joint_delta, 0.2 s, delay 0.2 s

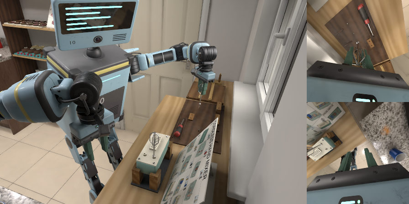R joints 137 51 -102 97 112 -100 46, 462 -293 323, 1 1 -100, 0 -100 -1, 39. L joints 121 67 -88 103 -80 105 -75, 435 387 261, -1 1 -100, -92 40 1, 24. Torso joints 484. Base. Camera 880 -534 760, -56 66 -50, 75 66 2

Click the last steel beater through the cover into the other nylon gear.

L506371519531546490662476 B500500500
